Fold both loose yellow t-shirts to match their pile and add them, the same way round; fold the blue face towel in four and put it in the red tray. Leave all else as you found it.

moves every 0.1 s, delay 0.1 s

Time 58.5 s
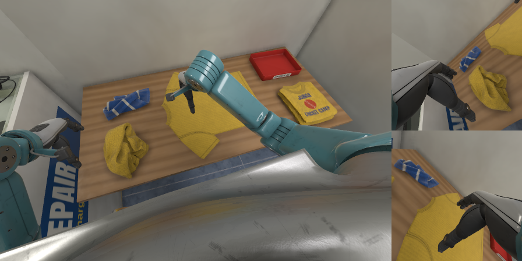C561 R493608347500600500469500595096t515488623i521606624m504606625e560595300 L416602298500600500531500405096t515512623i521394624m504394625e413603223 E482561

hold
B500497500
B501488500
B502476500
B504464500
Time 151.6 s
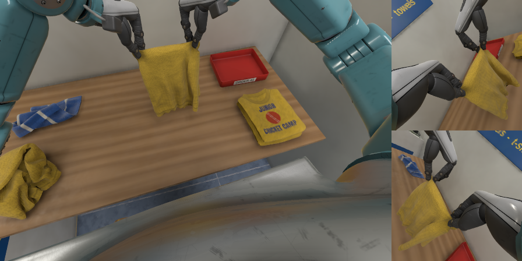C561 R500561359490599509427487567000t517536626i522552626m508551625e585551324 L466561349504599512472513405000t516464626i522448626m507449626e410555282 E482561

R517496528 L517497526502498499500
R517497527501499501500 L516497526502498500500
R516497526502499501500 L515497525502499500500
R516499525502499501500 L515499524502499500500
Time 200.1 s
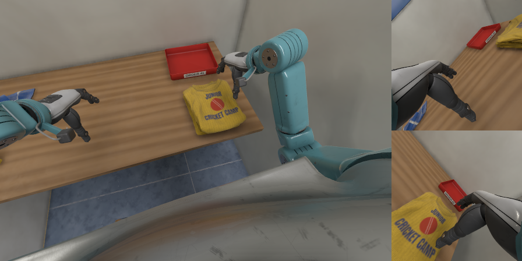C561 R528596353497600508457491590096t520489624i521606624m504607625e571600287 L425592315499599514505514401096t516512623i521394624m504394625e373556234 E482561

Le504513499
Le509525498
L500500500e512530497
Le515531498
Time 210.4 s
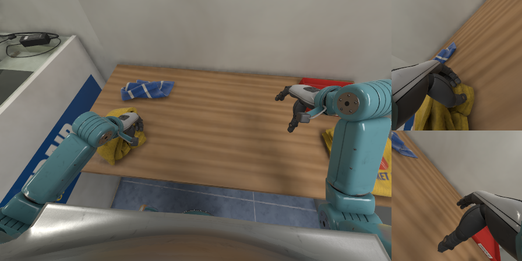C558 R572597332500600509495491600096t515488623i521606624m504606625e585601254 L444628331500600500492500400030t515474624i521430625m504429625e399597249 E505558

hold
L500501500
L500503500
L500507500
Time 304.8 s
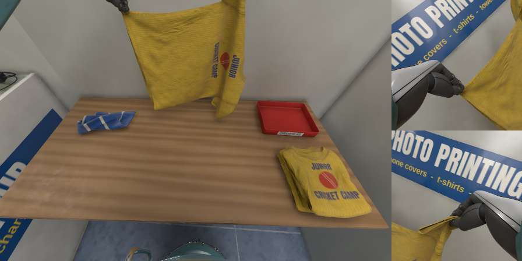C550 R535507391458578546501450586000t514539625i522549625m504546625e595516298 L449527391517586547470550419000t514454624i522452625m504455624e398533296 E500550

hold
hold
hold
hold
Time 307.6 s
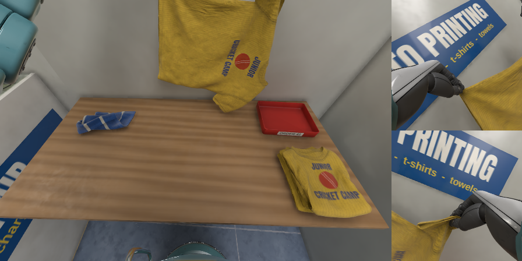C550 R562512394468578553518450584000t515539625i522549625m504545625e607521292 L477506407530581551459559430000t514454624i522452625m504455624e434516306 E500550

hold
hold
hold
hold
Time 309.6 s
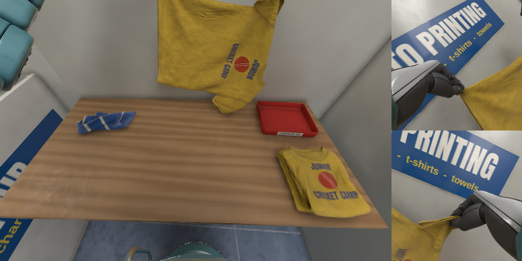C550 R561516390468580551518452586000t515539625i522549625m504545625e609522290 L476511405529582550459557429000t514454624i522452625m504455624e428520307 E500550

R496515486497499501500 L496515488497500501500e477511496
R496515486496499501500 L496515487498500501500
R495515485496499500500 L495516486498499501500
R495517484496499500500 L495517485497499502500
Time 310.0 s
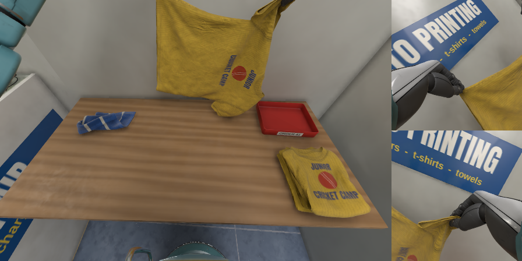C550 R559521385466581547517456588000t515539625i522549625m504545625e612524288 L474516400527584548458555427000t514454624i522452625m504455624e420524306 E500550

R495518483496499501500 L495517485497500502500
R496518483496500501500 L496517485497500501500
R495517483496499501500 L495518484497500501500
R495519482495499501500 L495519483497500502500
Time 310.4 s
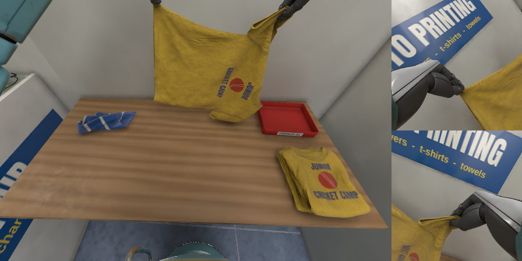C550 R557529378465583543517461590000t515539625i522549625m504546625e615526285 L472524393525586545458551425000t514454624i522452625m504454624e412529304 E500550

R494519481495499501500 L495520483496500502500
R495519481495499501500 L495519483496500502500
R494520481495499501500 L495520483497500502500
R494521481495499500500 L495520482497499502500
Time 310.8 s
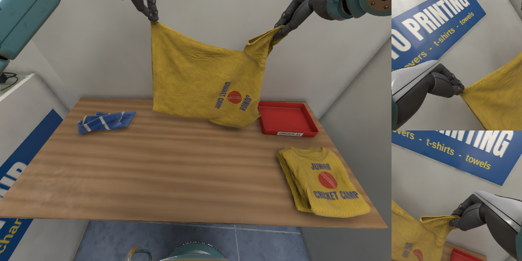C550 R555538368463586536516468593000t515539625i522549625m504546625e619530281 L469533385522589540457546422000t514454624i522452625m504454624e404535300 E500550

R494521480495498500500 L495521481496499501500
R494521480495499501500e507502491 L494521481496500501500
R494521479495499501500 L494522481496500502500
R494521479495499501500 L494522480496500502500
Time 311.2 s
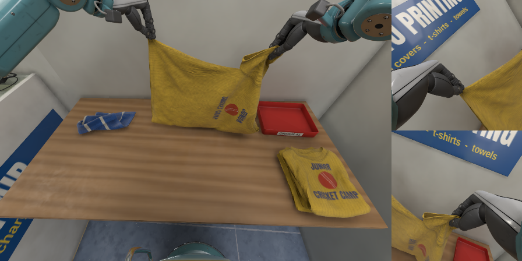C550 R552548360462588530515474595000t515539625i522549625m504546625e622532277 L467543377520591536457541420000t514454624i522452625m504454624e398540296 E500550

R494523479494498501500 L495523480496500502500
R494523479494498501500 L495523480496499502500
R493523478494498500500 L495523479495499503500
R493524477493498499500 L494523479494499503500
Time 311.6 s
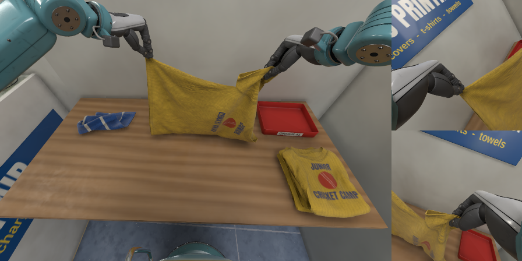C550 R549556351460589522513481597000t515539625i522549625m504546625e624534275 L465551369517593532457536417000t514454624i522452625m504454624e394543293 E500550

R493525476493498499500 L494523479494499503500e489502491
R492525476493498500500 L494523479494498502500
R492526475493498500500 L495522478494498502500
R492526475492498500500e501503497 L495523477494499503500
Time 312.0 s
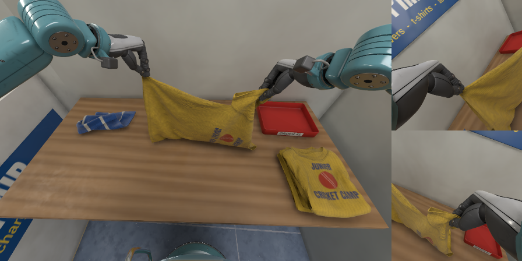C550 R546568339461591511510492599000t515539625i522549625m504546625e625537272 L462562359512596523457526413000t514454624i522452625m504454624e388545287 E500550

R492526475492498500500e503503496 L495524477494499503500
R492526475493498500500e500505498 L494524478494498503500
R492526475493498500500 L494523479494499503500
R493525476493498500500 L494523478494499503500
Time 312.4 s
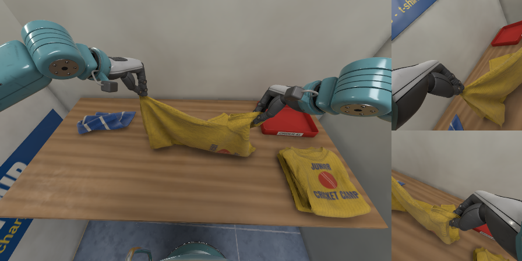C550 R542579328461592501507502600000t515539625i522549625m504546625e626539271 L459572349507598516458517411000t514454624i522452625m504454624e384547283 E500550

R493524477493498499500 L495523478494499502500
R493523478493498499500 L495524478494498502500
R493522479493497500500 L495524478494498503500
R494520480493497500500 L495523479495499503500
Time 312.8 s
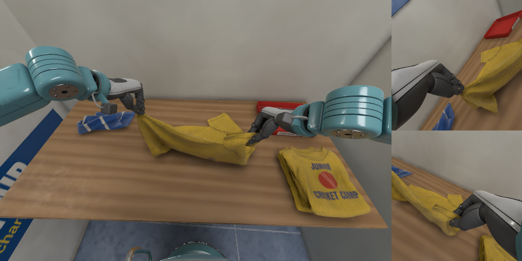C550 R540589318461592490504512599000t515539625i522550625m504546625e626543271 L457582339504600508460508409000t514454624i522452625m504454624e381550279 E500550

R495518483493498500500 L496523479495499502500
R495517485493498500500 L496523479494499502500
R495515486493498499500 L495523480494498503500
R496513488493498499500 L496522480495498503500
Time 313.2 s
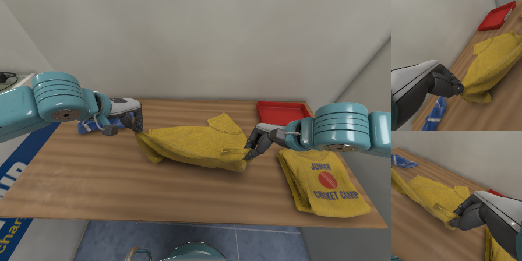C550 R537596311462590480501522597000t515539625i522550625m504546625e625545272 L455592330500600500462500408000t514454624i522452625m504454624e379552276 E500550

R497511490495499500500 L496522480495498502500
R497509491496500500500 L496522481496498501500
R497508491497500499500 L496522482496498501500
R498508492498500499500 L496522482496498501500
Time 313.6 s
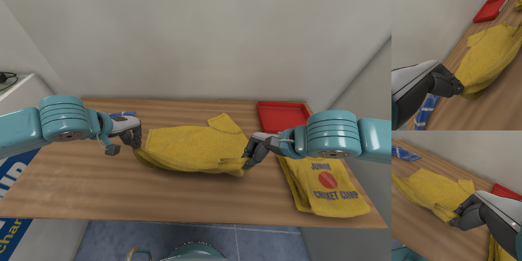C550 R536600307463589474500528596000t515539625i522550625m504546625e624547273 L453601322498600494464493407000t514454624i522452625m504454624e378555272 E500550

R498508493498499499500e499500502 L496521482497498501500
R498508493497499499500 L497520483497498501500
R498507494 L497520483497498502500
R498506494498500500500 L497520484497497501500
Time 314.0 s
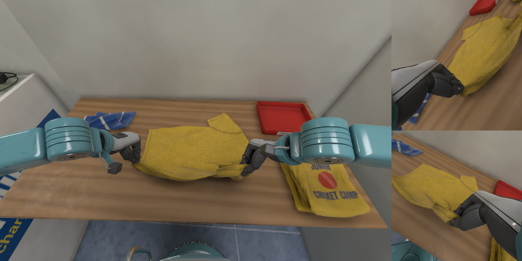C550 R535604304464589471500531595000t515539625i522550625m504546625e623548274 L452610314496599489467489406000t514454624i522452625m504454624e377558269 E500550

R498505495498500500500 L497519484497497501500
R498505495498500499500 L497518485497498501500e499503496
R499504496498500499500 L497518486497498501500
R499504497498500500500 L498517487497498501500
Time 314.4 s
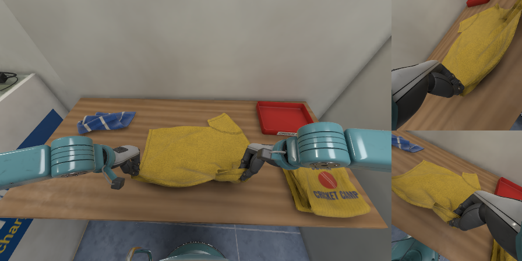C550 R535606302465588468500534594000t515539625i522550625m504546625e623549275 L450618308495599485471484406000t514454624i522452625m504454624e376560266 E500550

R499503498498500500500 L498516487497498501500
R500502498498500499500 L498516488498499501500
R500501499498500499500 L498515488498499501500
R500501499 L498513490498499501500
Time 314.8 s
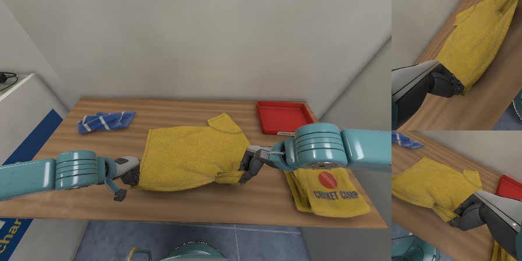C550 R534607301466587466500537593000t515539625i522550625m504546625e622549275 L449625302494598481473480406000t514454624i522452625m504454624e376562264 E500550

R500501500499500500500 L499508494
L500503497499499500500
hold
L500500500
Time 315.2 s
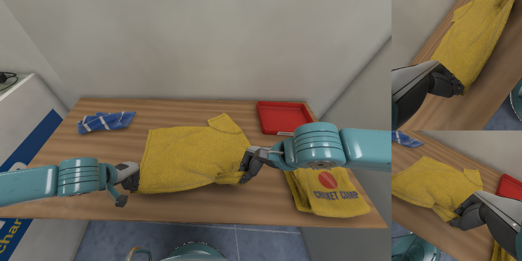C550 R534607301466587465500538593000t515539625i522550625m504546625e622550275 L449627300494598480475479406000t514454624i522452625m504454624e376563264 E500550

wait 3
R500499506499499499500 L500499504
R500498512498499499500 L500497507500499500500
R500498516497499499500 L500497509500498500500
R500499516497499498500 L500497510500497500500
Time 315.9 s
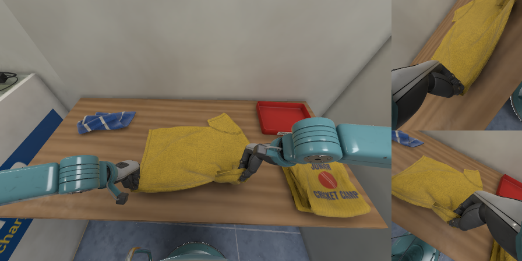C550 R534607303467587463500539592000t515539625i522550625m504546625e621549277 L449627302494598480475479405000t514454624i522452625m504454624e377563264 E500550

R501499518497499497500 L500498510500497500500
R500499519497499498500 L500498510500498500500
R500501520497499498500 L500499510501498500500
R500502521497499497500e490496513 L500500509
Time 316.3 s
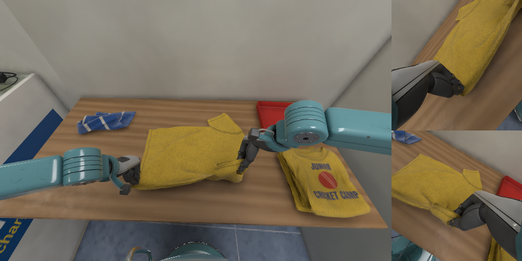C550 R535606310470586459500543590000t515539625i522550625m504546625e618548281 L449626306495598479479479405000t514454624i522452625m504454624e378563266 E500550

R500504522497499497500 L500502509500499500500
R500506523497499498500 L500503509500499500500
R501510522496499498500 L500503508
R500511522497499497500 L500503507500499499500
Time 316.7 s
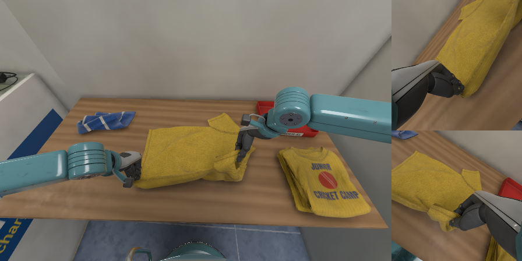C550 R535608321474585454500548588000t515539625i522550625m504546625e612548288 L449626310495598480481479404000t514454624i522452625m504454624e379564268 E500550

R500512521497499497500 L500504507500498499500
R499513521497499497500 L500505507
R500514520497499498500 L500505507
R500514519497499498500 L500505507
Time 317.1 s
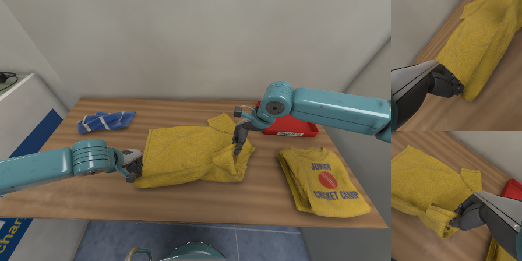C550 R535614329478583449500552585000t515539625i522550625m504546625e605550293 L449628313497598480482479404000t514454624i522452625m504454624e380565269 E500550

R500515518497499499500 L500505506
R500516517498499499500 L500505506
R500517515498499499500 L500505505
R500518514498499499500 L500505505
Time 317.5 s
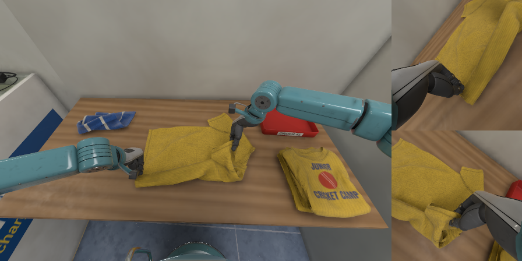C550 R535620337481581445500556583000t515539625i522550625m504546625e599554296 L449630316497598480482479404000t514454624i522452625m504454624e381566270 E500550

R500517512498500499500 L500506503
R500516510498500499500 L500506502
R500516508498500499500e487504505 L500506501
R499516507498500499500 L500506500
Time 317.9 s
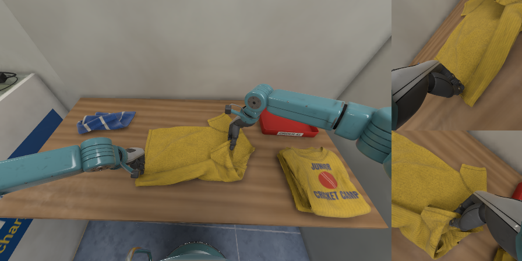C550 R535627341482579442500559581000t515539625i522550625m504546625e593557299 L449633317497598480482479404000t514454624i522452625m504454624e382567270 E500550

R500515506498500500500 L500506500
R500514503 L500505500
R500508502 L500503500
hold
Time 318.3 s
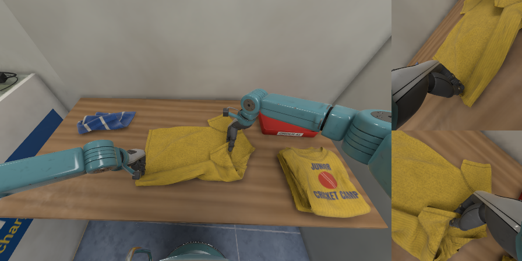C550 R535633343482578440500561579000t515539625i522550625m504546625e589559299 L449635317497598480482479404000t514454624i522452625m504454624e382568270 E500550

hold
hold
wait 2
R500500500499500500500
R500498499500500500500 L500498500
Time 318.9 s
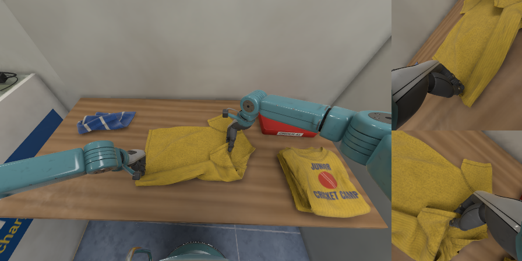C550 R535634343482578440500561579000t515539625i522550625m504546625e589559300 L449635317497598480482479404000t514454624i522452625m504454624e382568270 E500550

R501490497502501501500 L501490500501501500500e498493503
R502481495504503501500 L502481501503502500500
R503476493505504502500 L503475501504502499500
R503475493505503502500 L503474502504502499500
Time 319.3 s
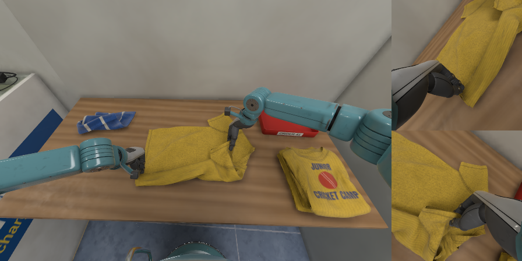C550 R536627342479580444502557582000t515539625i522550625m504546625e595556297 L450628318497599483480483404000t514454624i522452625m504454624e381565270 E500550

R503475493506504503500 L503474503504503499500
R504476494506504503500 L505473504505503499500
R505478494506504503500 L506472504505504499500
R505479495506505502500e517488491 L506471506505504499500
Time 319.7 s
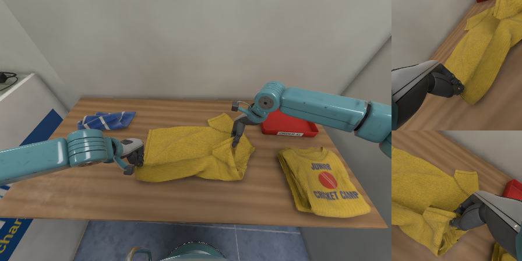C550 R537617339473584453505549587000t515539625i522550625m504546625e604552293 L452617319498599490475490404000t514454624i522452625m504454624e379561271 E500550

R506480496506505502500 L507470509506505498500
R508480497507505502500 L508471511506505497500
R509481496507505503500 L509470513506505497500
R510481496507506503500 L511470515507506497500
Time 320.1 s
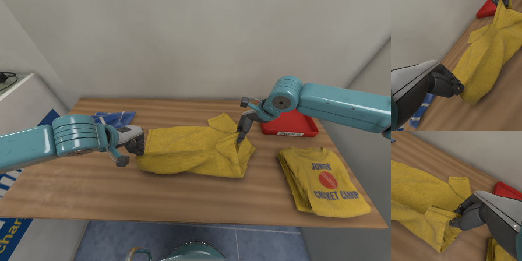C550 R540608338467587465510541591000t515539625i522550625m504546625e612548288 L455604324501600499468499405000t514454624i522452625m504454624e379557272 E500550

R511482496507506503500 L512470518507506497500e504489510
R512483496507506503500 L512470520507505498500
R512483497508506503500 L513469521507505497500
R513483497508506503500 L514470522507506497500
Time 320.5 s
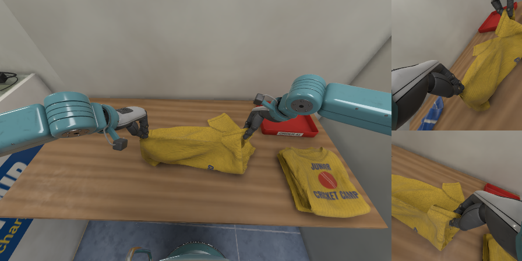C550 R544602337461589476516532593000t515539625i522550625m504546625e617546283 L460593331504600508462509408000t514454624i522452625m504454624e380555276 E500550

R513483497508506503500 L514471522507506497500
R513484498508506503500 L515471522507506497500
R513484498507505502500 L515471521507505497500
R513483499506505502500 L516471521506504497500
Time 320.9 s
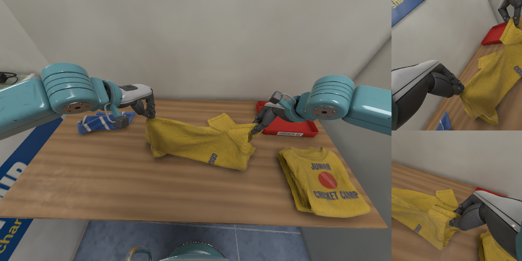C550 R549595337456589491523521595000t515539625i522549625m504546625e623544275 L466580341509598517454520413000t514454623i522452625m504454624e384552281 E500550

R512483500506504502500 L517472521504504498500
R513483500506504502500 L517473521503504498500
R513483500506504501500 L517473521504504497500
R513484501506504501500 L517473521504503497500e516488516
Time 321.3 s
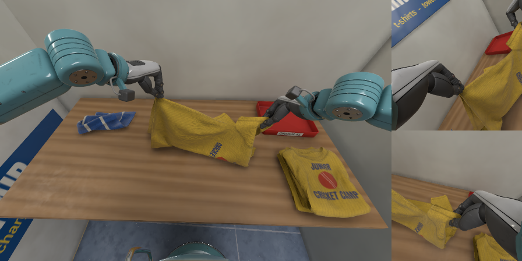C550 R555587337454589503529513595000t515539625i522549625m504546625e628542266 L474567351515596523450527418000t514454623i522452625m504454624e391548290 E500550

R513484501506503502500 L518473522504503498500
R514485501506503502500 L519474522504503498500
R514485502506504501500 L519476521504503498500
R513485503506504501500 L519476521503504497500
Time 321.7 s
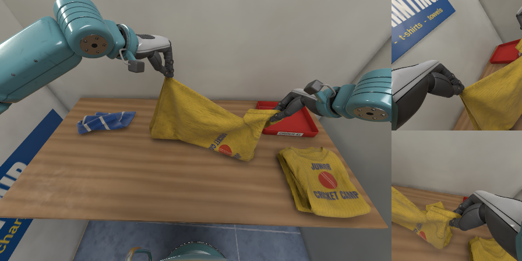C550 R561580338452587513534505594000t515539625i522549625m504546625e631540260 L482556360519595527447533422000t514454623i522451625m504454624e399543297 E500550

R513486503506503502500 L519476521503504497500
R513487502505503502500 L519478521504503498500
R513487503505503501500 L519479520504503498500
R512487504505503501500 L519480520503503498500
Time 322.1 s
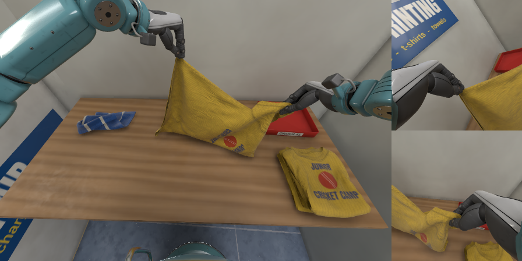C550 R566574339451584522538498592000t515539625i522549625m504546625e633538255 L491546369523593530444538426000t514454623i522451625m504454624e409540302 E500550

R512488504505503501500 L518481520503502498500
R512489503505503502500 L518481519504502498500
R512490503505503502500 L518483518503503498500
R511491504505503501500 L518484517503503498500
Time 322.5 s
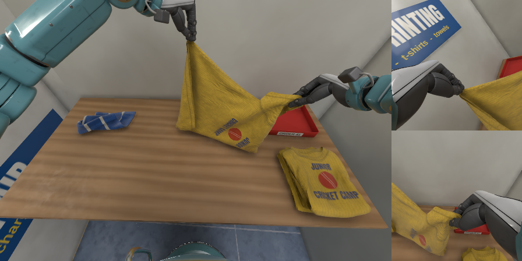C550 R571569341450581530542492590000t515539625i522549625m504546625e634537250 L499538378527591532442542430000t514454623i522451625m504454624e419535306 E500550

R511491504504503501500 L516485517503502498500
R510491504504503501500 L516486516503502498500
R510492503504502501500 L515487515503502498500
R509494503503502501500 L513489512
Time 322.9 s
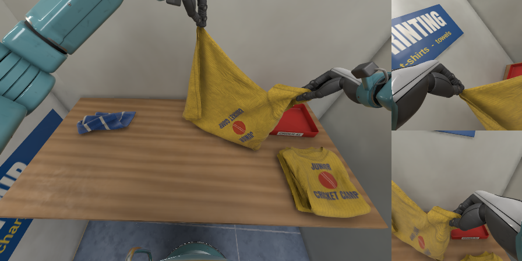C550 R576565343451579537546487588000t515539625i522549625m504546625e635537247 L506532384531589534441546434000t514453623i522451625m504454624e428532308 E500550

R505497502502501500500 L507494507501501499500
hold
hold
hold
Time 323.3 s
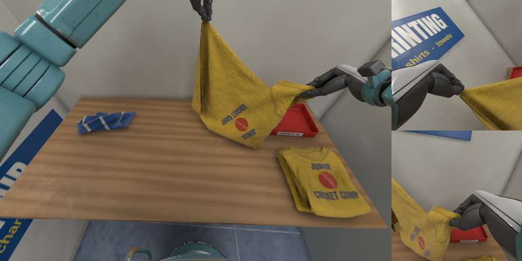C550 R577565344451578539546486587000t515539625i522549625m504546625e635537246 L508531386532588535441547435000t514453623i522451625m504454624e431531309 E500550

hold
hold
hold
L500499500
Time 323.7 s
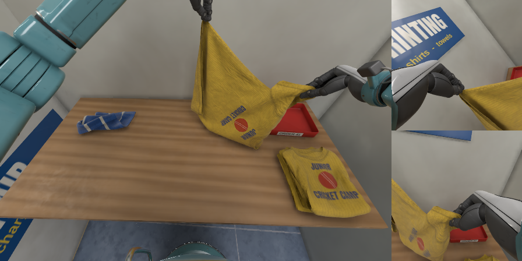C550 R577565344451578539546486587000t515539625i522549625m504546625e635537246 L508531386532588535441547435000t514453623i522451625m504454624e431531308 E500550

hold
hold
hold
hold
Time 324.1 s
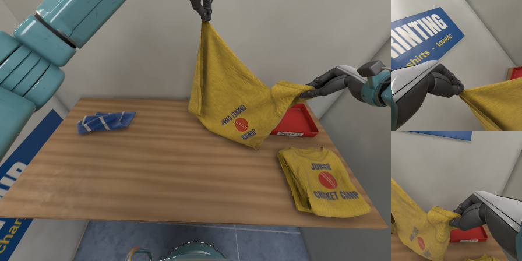C550 R577565344451578539546486587000t515539625i522549625m504546625e635537246 L508531386532588535441547435000t514453623i522451625m504454624e431531309 E500550

hold
hold
hold
hold
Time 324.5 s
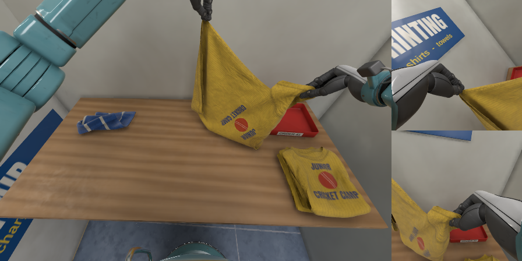C550 R577565344451578539546486587000t515539625i522549625m504546625e635537246 L508531386532588535441547435000t514453623i522451625m504454624e431531309 E500550

hold
hold
hold
hold
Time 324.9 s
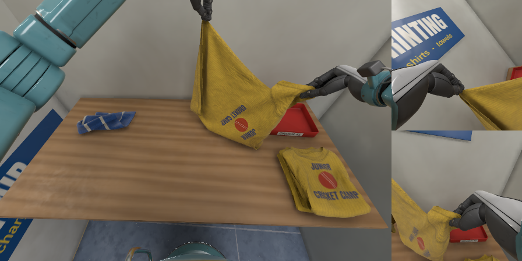C550 R577565344451578539546486587000t515539625i522549625m504546625e635537246 L508531386532588535441547435000t514453623i522451625m504454624e431531309 E500550

hold
R500498500
R498492504501500499500 L497499501500499500500
R497484508502499498500 L495498502501498500500
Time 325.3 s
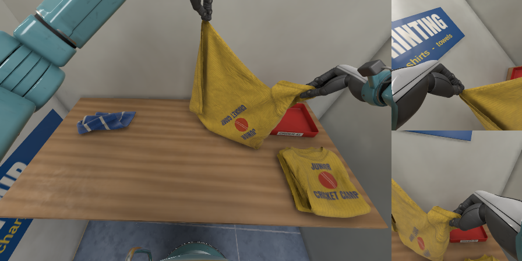C550 R577564344451578539546486587000t515539625i522549625m504546625e635537246 L508531386532588535441547435000t514453623i522451625m504454624e431531309 E500550

R495479511502498497500 L493497503501497500500
R495477513502498496500 L492496504501497499500
R494475515503498496500e496494518 L491496504501497499500
R494474516504498496500 L490496504501497499500
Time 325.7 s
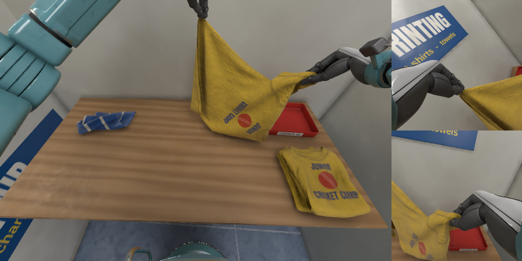C550 R575554350454579540543480588000t515539625i522549625m504546625e633535254 L504529388531587538444549433000t514453623i522451625m504454624e429530308 E500550

R494473517504498495500 L489497505501497499500
R493474518503498495500 L488496506501497499500
R493473520503497495500 L488497507501497500500e495496499
R493472521504497494500 L488497508501497500500e496496499
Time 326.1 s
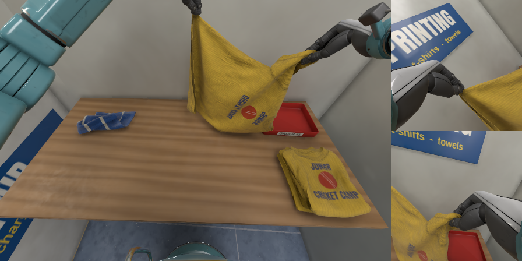C550 R572544356458581542539474588000t515539625i522549625m504546625e631533261 L500528390530587540447550431000t514453623i522451625m504454624e427530308 E500550

R493472521504498494500 L487498508501496499500e495499499
R493473522504498495500 L486499508501496499500e494500499
R492473523504497496500 L486500509501497499500
R492474524505497496500 L486500510501498499500
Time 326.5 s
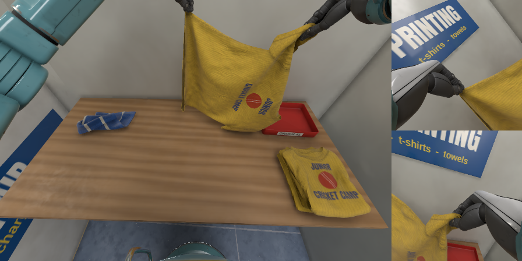C550 R569531367463581545532466588000t514539625i522549625m504546625e625529273 L494527394529586543452552429000t514453623i522451625m504454624e425529307 E500550

R493476524505497496500 L486500510502498499500
R493476524505498497500 L485500510502498499500
R493477525504498497500 L485500511502498499500
R493479525504498497500 L486500512502498499500
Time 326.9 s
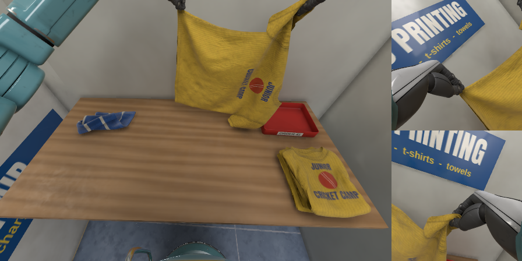C550 R567522376465580548527460587000t514539625i522549625m504546625e620526279 L488527398529584545454554429000t514453623i522451625m504454624e424530307 E500550

R494480524504497497500 L486500512501498499500
R494481524504498497500e484489515 L487500512501498499500
R494483523504498497500e483488512 L487500511502498499500
R494484521504498497500e483490513 L488500511
